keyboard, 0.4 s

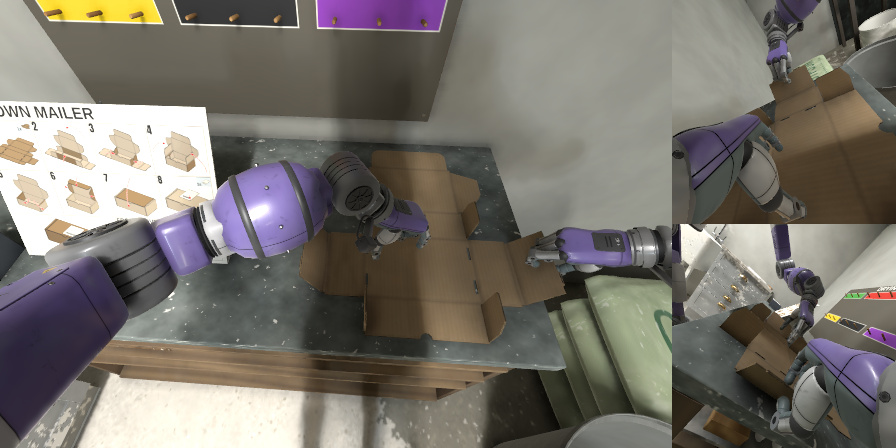R 385 524 276, -35 92 19, -92 -38 14, 9, tips 17 29 105, 18 62 106, 6 43 72, -10 40 64. L 121 505 304, 0 100 0, -97 -1 -26, 52, tips 15 -1 124, 15 -93 125, 6 -44 75, -10 -40 66. Base. Head -2 54. Camera 558, 0 81 58, 100 0 0

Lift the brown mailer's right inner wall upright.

R> z4 thumb 0 2 0 index 0 1 0 middle 0 -1 0 ring 0 0 -1 L> d16 f6 z8 thumb -2 2 0 index 0 -1 0
